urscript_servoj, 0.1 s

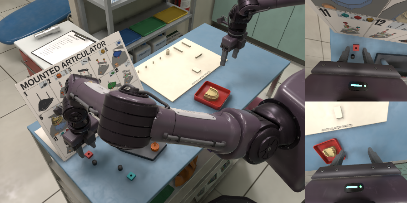R joints 124 21 -124 90 -69 31 140, 528 -121 117, 0 0 -100, 27 -96 0, 73. L joints -19 119 -10 92 -58 26 128, 401 557 37, 0 0 -100, 43 -90 0, 41. Torso joints 696. Base. Camera -143 589 791, 62 -32 -72, -44 -90 1
servoj([2.1660, 0.3736, -2.1703, 1.5764, -1.2082, 0.5427, 2.4382]) # right
rq_move(86) # right
servoj([-0.3360, 2.0717, -0.1678, 1.6000, -1.0040, 0.4504, 2.2278]) # left
rq_move(161) # left
set_torso([0.696])
set_base([0.000, 0.000, 0.0000])

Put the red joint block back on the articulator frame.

servoj([2.1653, 0.3722, -2.1705, 1.5747, -1.2083, 0.5432, 2.4379]) # right
servoj([-0.3658, 2.0572, -0.1552, 1.5948, -0.9911, 0.4390, 2.2343]) # left
set_base([0.000, 0.000, -0.0005])
